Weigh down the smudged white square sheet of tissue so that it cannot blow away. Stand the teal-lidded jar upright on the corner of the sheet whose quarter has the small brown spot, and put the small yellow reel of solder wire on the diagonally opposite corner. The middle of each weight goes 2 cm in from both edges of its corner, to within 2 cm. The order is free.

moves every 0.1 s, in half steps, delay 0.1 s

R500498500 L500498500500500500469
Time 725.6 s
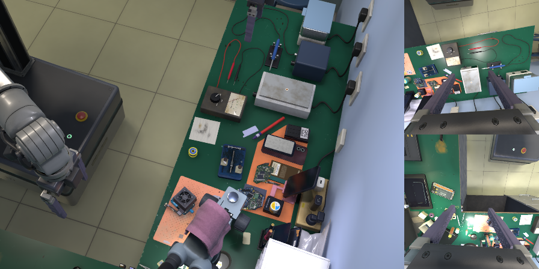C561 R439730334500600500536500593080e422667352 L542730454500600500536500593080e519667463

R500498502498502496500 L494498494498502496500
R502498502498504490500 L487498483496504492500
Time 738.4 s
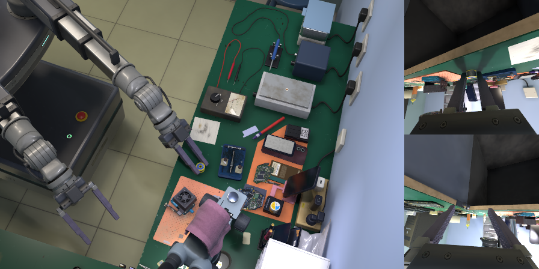C561 R447787332558557442571500571080e393751386 L510790378559561447567500574024e456751429

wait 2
L498488504496500496500
L499476514492500490500
L504466542487500487500
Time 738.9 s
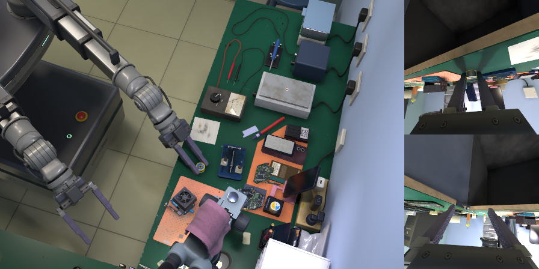C561 R447787332558557442571500571080e393751386 L510789378560559446567500574024e455751431

L513464569487500487500
L523474593492500490500
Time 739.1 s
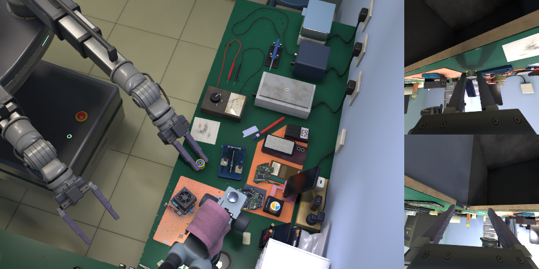C561 R447787332558557442571500571080e393751386 L510786382562554444567500574024e454751437

L529490601
L528510587504500504500
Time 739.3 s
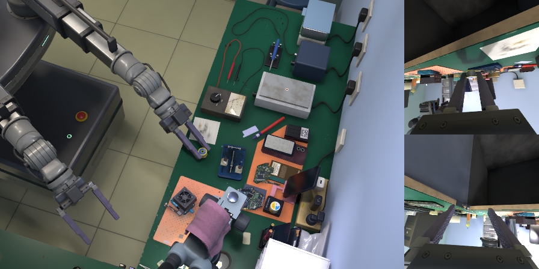C561 R447787332558557442571500571080e393751386 L513784391564551442567500574024e455751446

L523524567508500510500
L514526539511498511500
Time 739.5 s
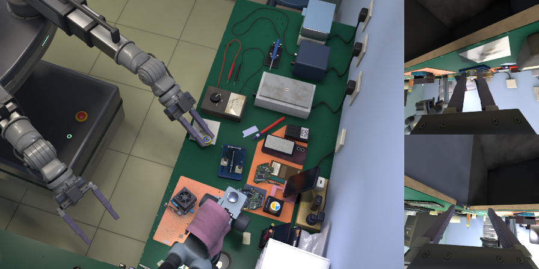C561 R447787332558557442571500571080e393751386 L515785399562553443567500574024e458751451

L507520520508498510500
L502516506506500508500
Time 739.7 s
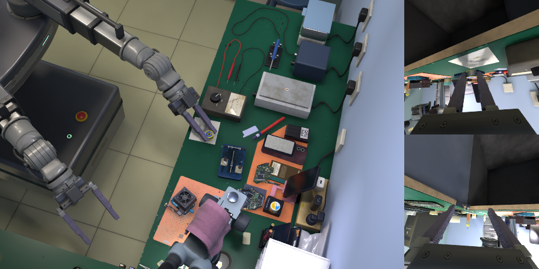C561 R447787332558557442571500571080e393751386 L517787403561557445567500574024e459751452

L502512502504500506512
hold
